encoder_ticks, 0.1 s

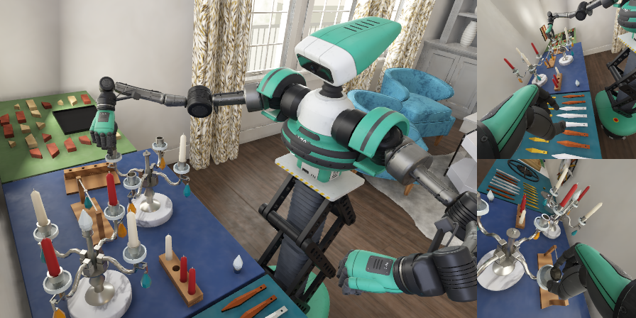R joints 70 39 -14 35 65 -97 -72, 577 -446 264, -4 2 -100, 57 82 0, 16, tips 15 25 125, 15 68 125, 7 44 74, -10 41 66, -21 39 60. L joints 56 77 -36 78 123 -102 -54, 399 421 348, -23 -17 -96, -40 91 -6, 14, tips 16 -26 124, 15 -67 125, 6 -43 74, -10 -40 66, -21 -39 59. Torso joints 341. Base. Camera 897 590 891, -56 -64 -52, -78 62 9
2849,2487,1890,2446,2783,939,1229,16,15,25,125,15,68,125,7,44,74,-10,41,66,-21,39,60,2689,2924,1642,2936,3445,889,1430,14,16,-26,124,15,-67,125,6,-43,74,-10,-40,66,-21,-39,59,341,0,0,2048

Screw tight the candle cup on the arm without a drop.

2812,2498,1906,2501,2787,953,1283,0,16,39,122,16,59,123,7,44,71,-10,41,64,-21,40,58,2689,2925,1642,2936,3445,889,1431,13,15,-26,124,15,-67,125,7,-43,74,-10,-40,65,-22,-39,59,341,0,0,2048
